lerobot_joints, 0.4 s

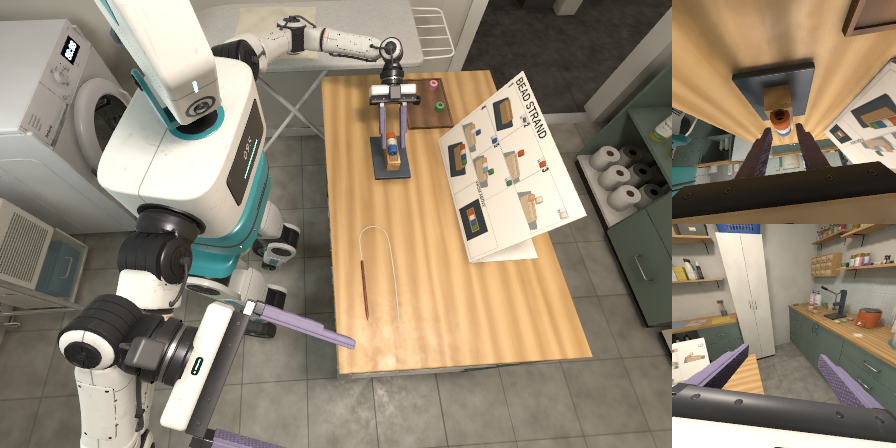R joints 11 73 60 142 -103 98 51, 372 -407 431, 95 -12 -29, -18 -96 -19, 128. L joints 20 65 -18 93 -62 74 107, 455 279 72, 17 -79 -59, 98 21 0, 44. Torso joints 367. Base. Camera 381 -396 891, -6 43 -90, 99 15 1
{"right_j1.pos": 10.9, "right_j2.pos": 73.2, "right_j3.pos": 60.1, "right_j4.pos": 142.5, "right_j5.pos": -102.7, "right_j6.pos": 98.5, "right_j7.pos": 50.7, "right_grip.pos": 100, "left_j1.pos": 19.6, "left_j2.pos": 65.4, "left_j3.pos": -18.3, "left_j4.pos": 93.4, "left_j5.pos": -62.3, "left_j6.pos": 74.5, "left_j7.pos": 107.5, "left_grip.pos": 34, "t1.pos": 367.1, "forward.pos": 0.0, "left.pos": 0.0, "turn_left.pos": 0.0}

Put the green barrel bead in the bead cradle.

{"right_j1.pos": 10.8, "right_j2.pos": 73.2, "right_j3.pos": 60.1, "right_j4.pos": 142.5, "right_j5.pos": -102.7, "right_j6.pos": 98.5, "right_j7.pos": 50.6, "right_grip.pos": 100, "left_j1.pos": 22.8, "left_j2.pos": 66.1, "left_j3.pos": -19.1, "left_j4.pos": 94.6, "left_j5.pos": -63.4, "left_j6.pos": 76.3, "left_j7.pos": 109.1, "left_grip.pos": 34, "t1.pos": 367.2, "forward.pos": 0.1, "left.pos": 0.0, "turn_left.pos": 0.0}
